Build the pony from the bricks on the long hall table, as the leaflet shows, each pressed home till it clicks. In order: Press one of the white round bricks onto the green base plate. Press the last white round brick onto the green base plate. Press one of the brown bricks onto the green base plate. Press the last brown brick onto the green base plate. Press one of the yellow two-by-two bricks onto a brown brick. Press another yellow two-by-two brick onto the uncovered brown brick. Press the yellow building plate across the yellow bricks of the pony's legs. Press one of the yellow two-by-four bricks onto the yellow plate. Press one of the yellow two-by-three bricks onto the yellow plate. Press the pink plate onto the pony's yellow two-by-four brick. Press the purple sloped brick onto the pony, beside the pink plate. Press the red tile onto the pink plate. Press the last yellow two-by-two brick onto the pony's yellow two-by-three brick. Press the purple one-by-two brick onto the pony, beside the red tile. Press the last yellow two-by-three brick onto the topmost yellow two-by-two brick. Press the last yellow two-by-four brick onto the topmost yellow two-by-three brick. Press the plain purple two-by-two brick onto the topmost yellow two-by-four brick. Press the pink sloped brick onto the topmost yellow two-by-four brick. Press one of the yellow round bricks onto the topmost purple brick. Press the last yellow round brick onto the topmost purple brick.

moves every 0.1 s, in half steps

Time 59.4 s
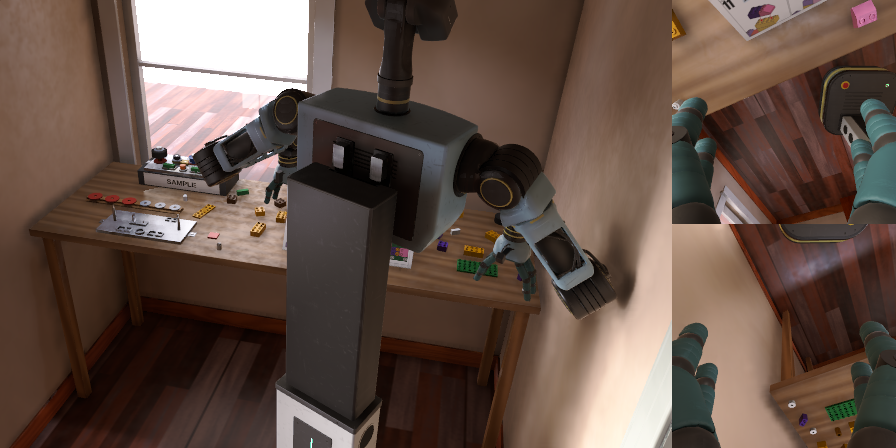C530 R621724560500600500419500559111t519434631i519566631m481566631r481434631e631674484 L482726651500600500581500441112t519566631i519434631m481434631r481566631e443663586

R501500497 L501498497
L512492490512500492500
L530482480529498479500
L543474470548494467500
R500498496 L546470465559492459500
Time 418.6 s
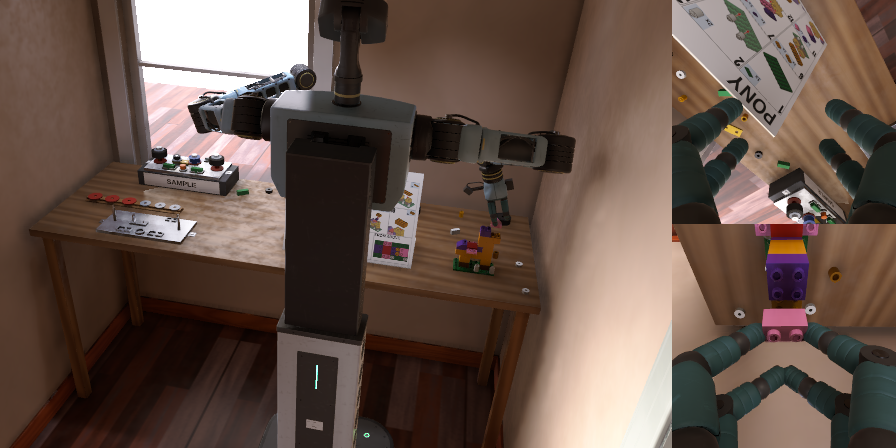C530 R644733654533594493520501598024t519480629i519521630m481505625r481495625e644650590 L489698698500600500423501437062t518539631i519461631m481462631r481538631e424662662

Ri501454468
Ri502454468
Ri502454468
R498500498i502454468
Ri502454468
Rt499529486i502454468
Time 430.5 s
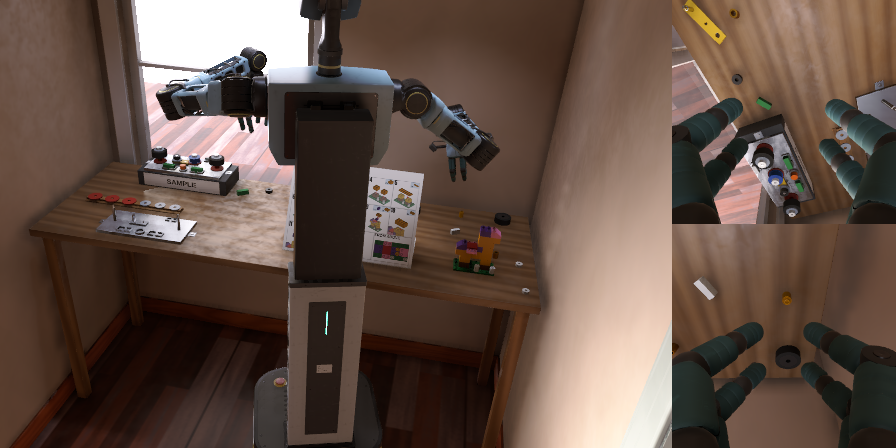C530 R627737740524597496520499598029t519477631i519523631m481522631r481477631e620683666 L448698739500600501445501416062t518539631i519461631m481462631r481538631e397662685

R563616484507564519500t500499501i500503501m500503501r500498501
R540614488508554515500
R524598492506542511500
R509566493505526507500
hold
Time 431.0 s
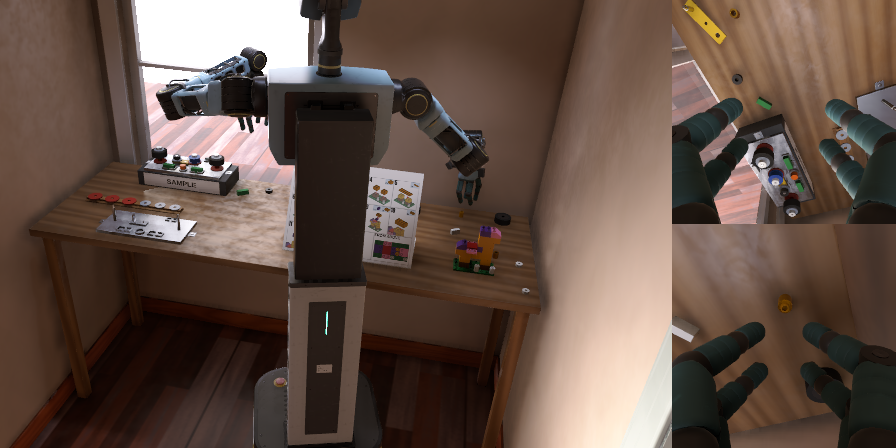C530 R638761737508599493558501582028t519478631i519522631m481522631r481478631e614689669 L448698740500600501445501416062t518539631i519461631m481462631r481538631e397662685

hold
hold
hold
hold
R500516500i500499500
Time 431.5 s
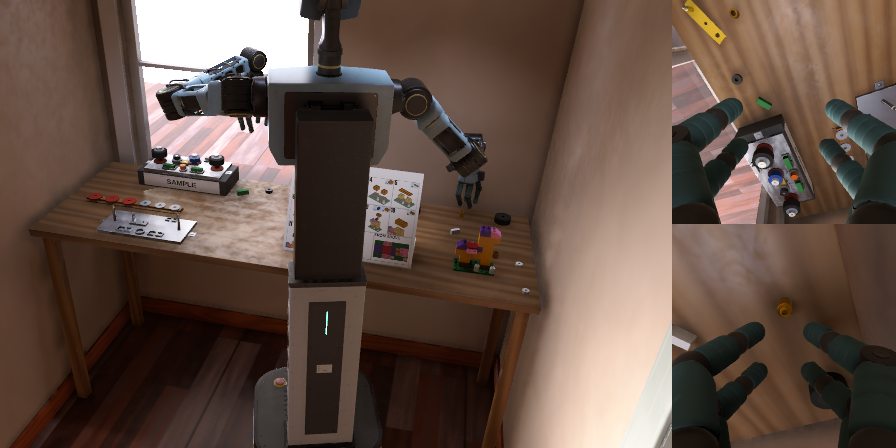C530 R639762737508599494559501581028t519478631i519522631m481522631r481478631e614690669 L448698740500600501445501416062t518539631i519461631m481462631r481538631e397662685

R500534500502500498500
R500546498
R501550496
R501542496
R498534498
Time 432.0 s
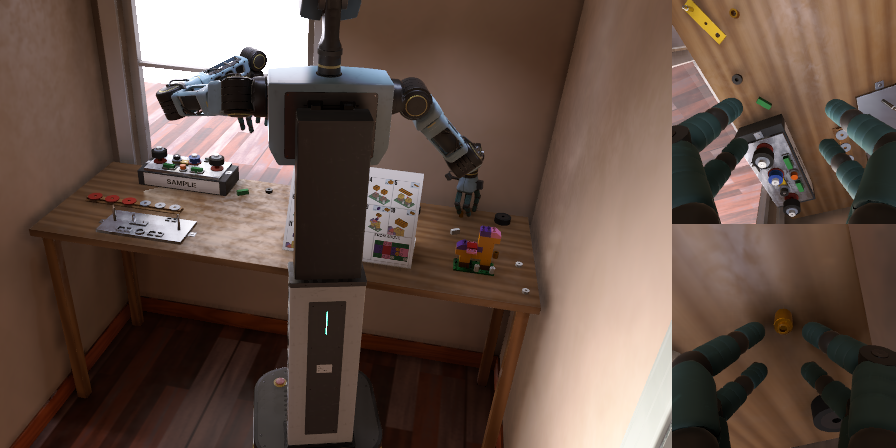C530 R639771737508599494559500581027t519478631i519522631m481522631r481478631e611692671 L448698740500600501445501416062t518539631i519461631m481462631r481538631e397662685

R498522498
R498512498
hold
hold
hold
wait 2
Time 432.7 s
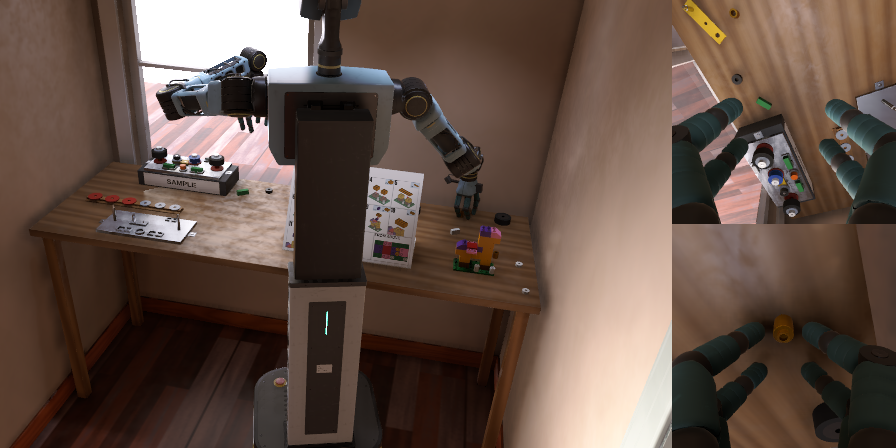C530 R639774737508599494559499581027t519478631i519522631m481522631r481478631e610692672 L448698740500600501445501416062t518539631i519461631m481462631r481538631e397662685

Rt500512500i500489500m500488500r500512500
R498500498t500505498i500493498m500493498r500507498
Rt500515494i500478491m500477491r500522491
Rt500505500i500495500m500495500r500505500
Rt500497501i500503501r500500502
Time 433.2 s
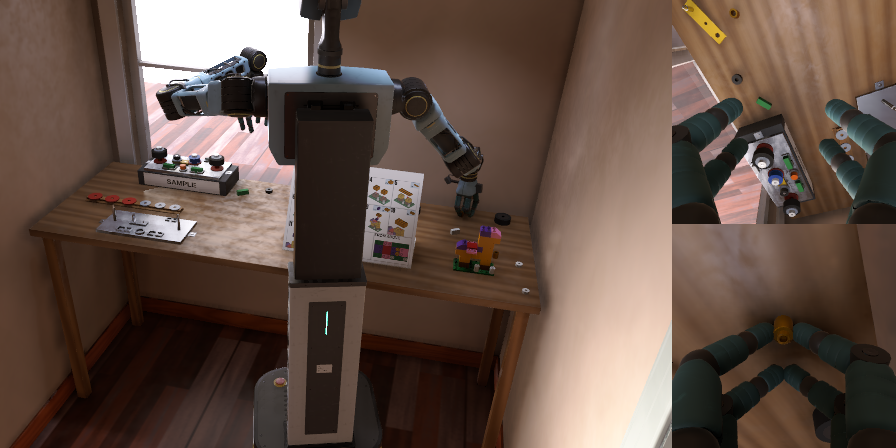C530 R639774737508599494559499581012t519486631i519514631m481508629r481492628e610692673 L448698740500600501445501416062t518539631i519461631m481462631r481538631e397662685

Rm500503504r500497504
R501498496t500511495i500482492m500487493r500513494
Rt500524488i500465479m500469479r500531480
Rt500531482i500458468m500462468r500538468
Rt500529483i500459469m500466471r500534471
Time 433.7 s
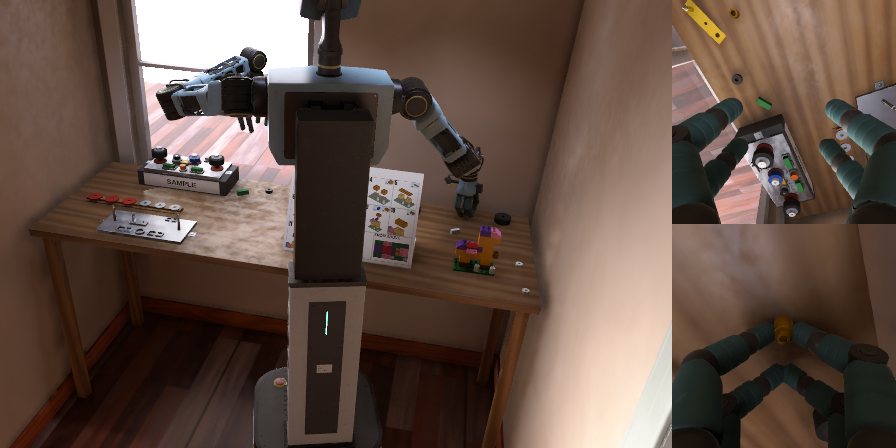C530 R639774737508599494559499581008t519488629i519512630m481504628r481495628e610692672 L448698740500600501445501416062t518539631i519461631m481462631r481538631e397662685

hold
Rt499527484m500467473r500533473
Ri500460470
hold
hold
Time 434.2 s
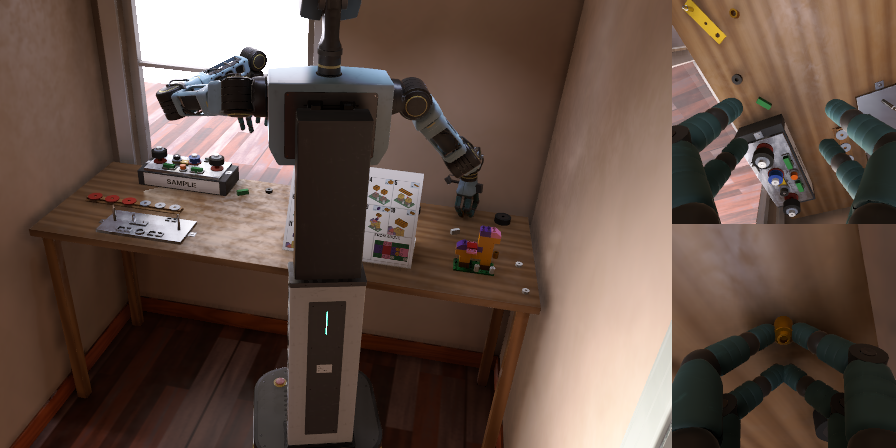C530 R639774737508599494559499581008t518488629i519512630m481504628r481495628e610692672 L448698740500600501445501416062t518539631i519461631m481462631r481538631e397662685

R498478498
R499456496500502500500
R498428488500514500500
R498408473500530500500
R495392455500546500500i500461471m500468474r500532474
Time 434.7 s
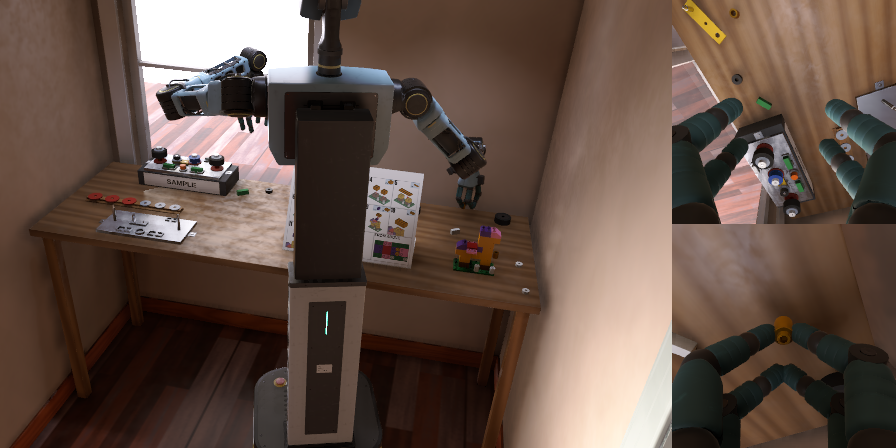C530 R639762735508600494567499575008t518488629i519512630m481504628r481495628e613691667 L448698740500600500445501416062t518539631i519461631m481462631r481538631e397662685

R493384438500558500500
R492384420498566502500
R492392406498574502500
R492402394498578502500
R492412383498582500500e490494405
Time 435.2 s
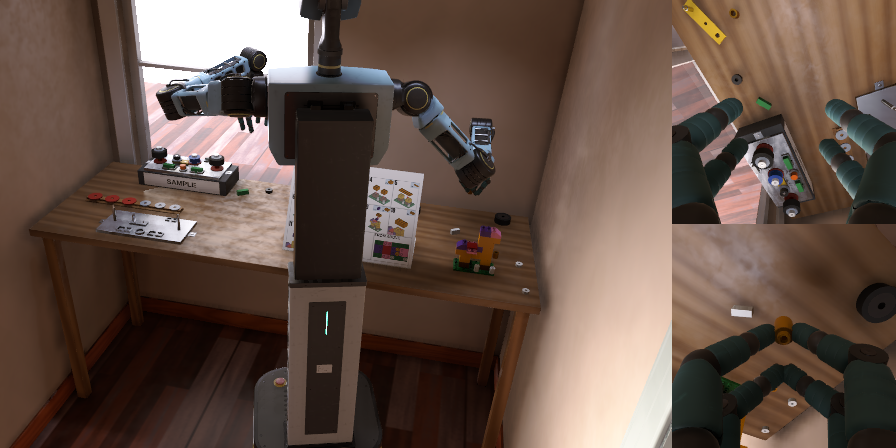C530 R637741718503600492594500535008t518488629i519512630m481504628r481495628e615690651 L448698740500600500445501416062t518539631i519461631m481462631r481538631e397662685

R491424375498584500500e496478396
R490432369496586499500e497462388
R491442365498586502500e486458384
R489450363498586502500e463470389
R490460359498586502500e437488395
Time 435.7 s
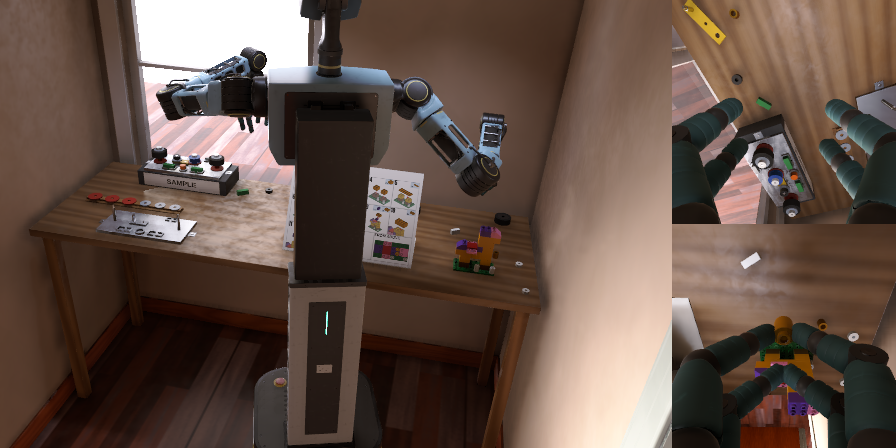C530 R635728692498600492597500477008t518488629i519512630m481504628r481495628e612684627 L448698739500600500445501416062t518539631i519461631m481462631r481538631e397662686

R488470356498584502500
R488482354498580502500
R488494354496576501500
R488512356496572499500t501526485i499461471
R489530363496564499500i499461471
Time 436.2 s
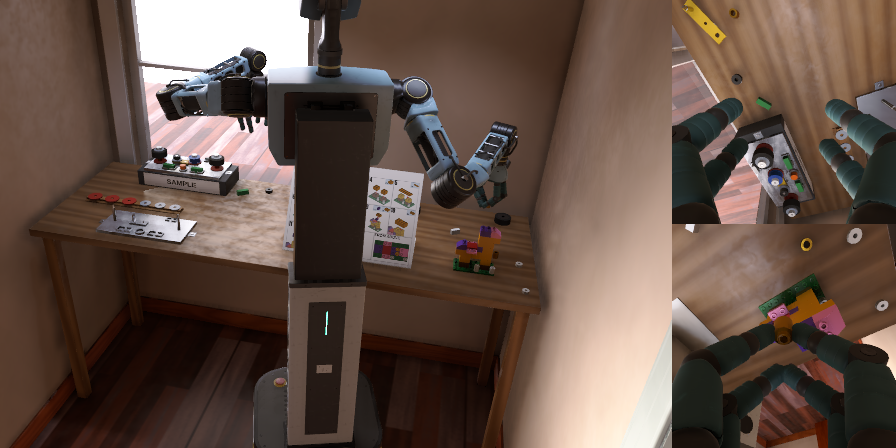C530 R633726663493600494571501430008t519488629i519512630m481504628r481495628e592685609 L448698740500600500445501416062t518539631i519461631m481462631r481538631e397662686

R491548391498550500500i499461471
R494558424498536500500i499461471
R496546459i499461471
R497526481i499461471e479510503
R499510492500504500500i499461471
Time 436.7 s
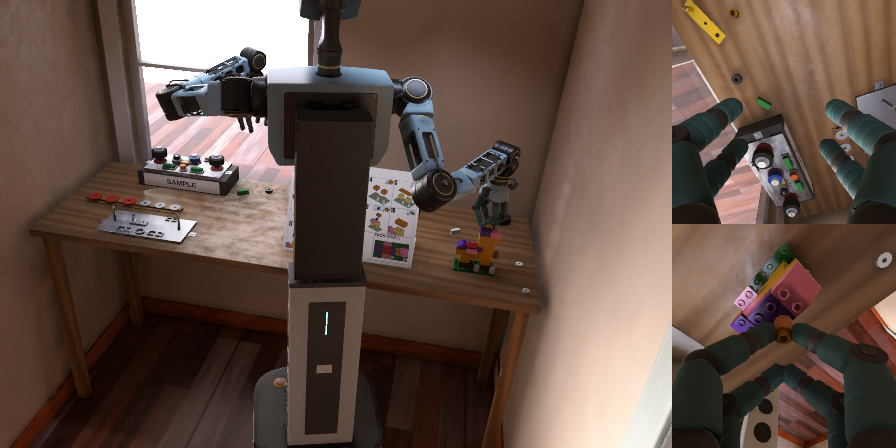C530 R632734651492600495556500417008t519488629i519512630m481504628r481495628e579686605 L448698739500600501445501416062t518539631i519461631m481462631r481538631e397662686

Ri499461471
Ri499461471
Ri499461471
Ri499461471
Ri499461471
Ri499461471
Ri499461471
Ri499461471
Ri499461471
Ri499461470
Ri499461470
Ri499461470
Ri499461470
R500500498i499461470
Ri499460470
Ri499460470
R500500500
Ri499461470
hold
R500500498
R500502498498500500500
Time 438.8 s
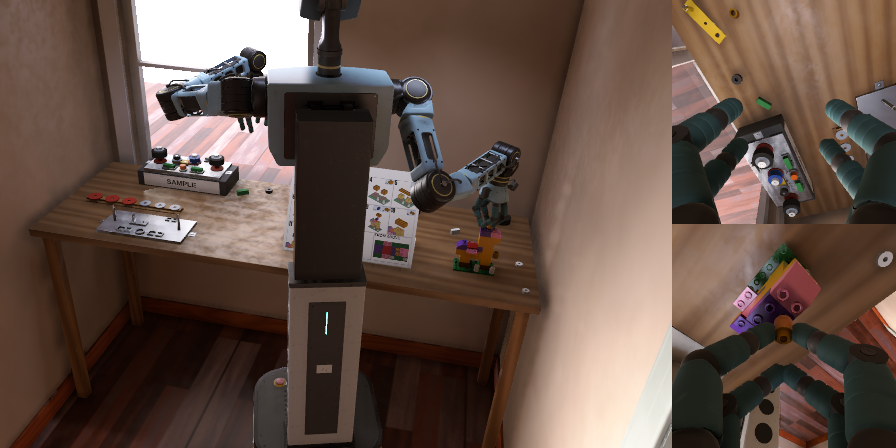C530 R632735651492600495555500417008t519488629i519512630m481504628r481495628e578687605 L448698740500600501445501416062t518539631i519461631m481462631r481538631e397662686

R500506498496500499500
R500508500
R500508500
R498506500
R498506498
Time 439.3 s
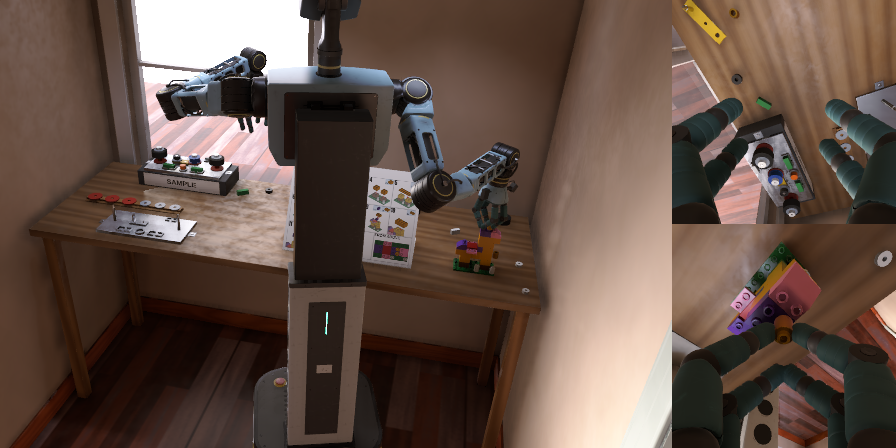C530 R632736651492599493555498417008t519488629i519512630m481504628r481495628e578687606 L448698740500600501445501416062t518539631i519461631m481462631r481538631e397662686

hold
R498504498
R498504498
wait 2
R498506498i499460470
hold
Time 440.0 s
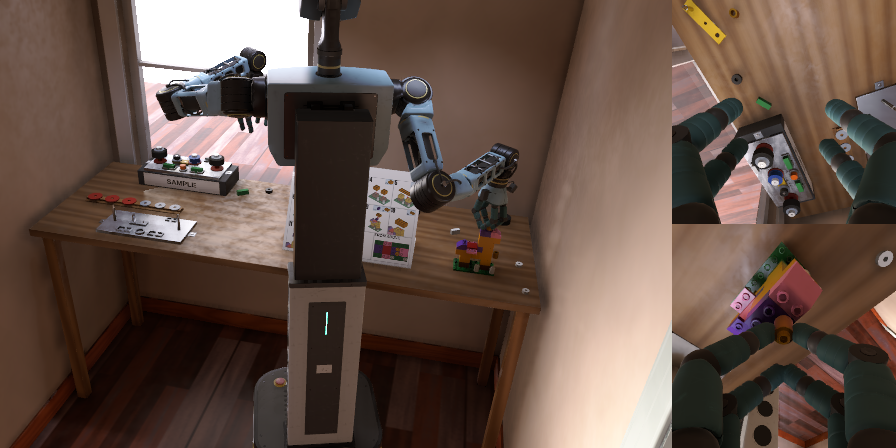C530 R632737651493600493555498417008t519488629i519512630m481504628r481495628e578687605 L448698740500600501445501416062t518539631i519461631m481462631r481538631e397662686

hold
R498508498
hold
hold
Ri499460469m500467473r500533473
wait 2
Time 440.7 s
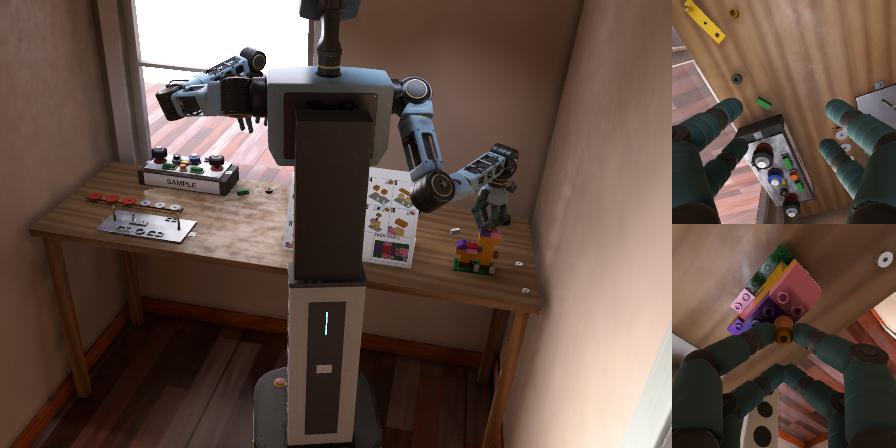C530 R632737651493600493555498417008t519488629i519512630m481504628r481495628e578687605 L448698739500600501445501416062t518539631i519461631m481462631r481538631e397662686

R500498498
R500492498
R500490498
R498492498
hold
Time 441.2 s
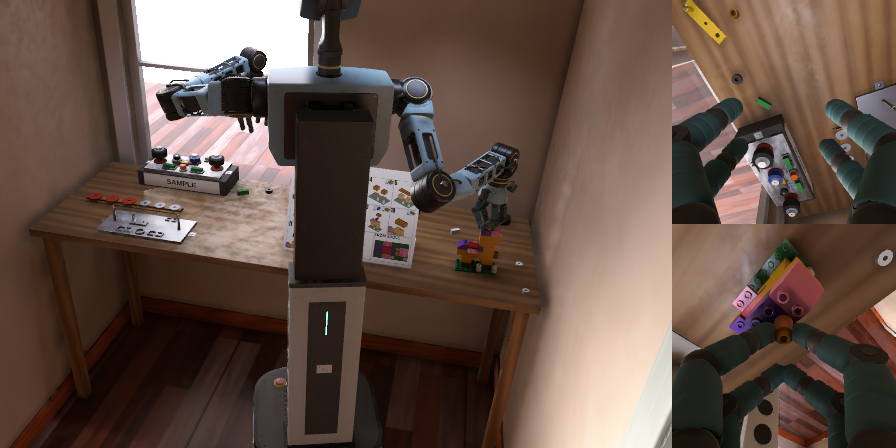C530 R632736651492599493555498417008t519488629i519512630m481504628r481495628e578687605 L448698740500600501445501416062t518539631i519461631m481462631r481538631e397662686

R498498498
R498502498
R498504498
R498504498
R498504498
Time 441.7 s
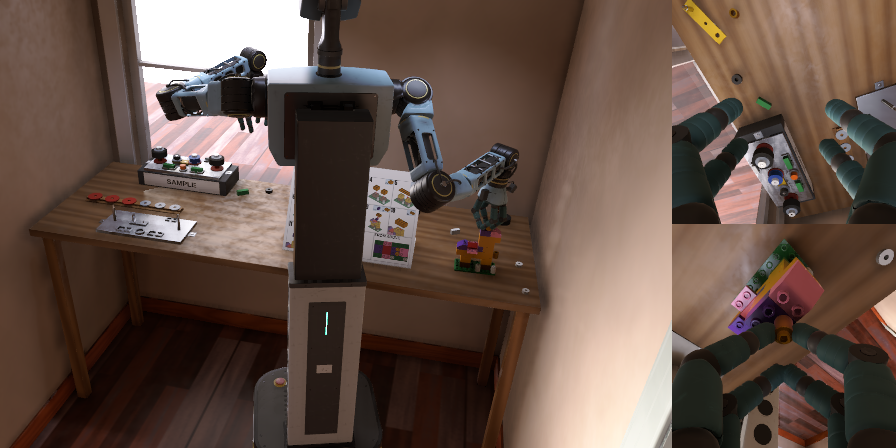C530 R631737651492599493555499417008t519488629i519512630m481504628r481495628e578687605 L448698740500600501445501416062t518539631i519461631m481462631r481538631e397662686

R500504498
R500502498
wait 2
R500500498
R500504498
R498508498
R498510498
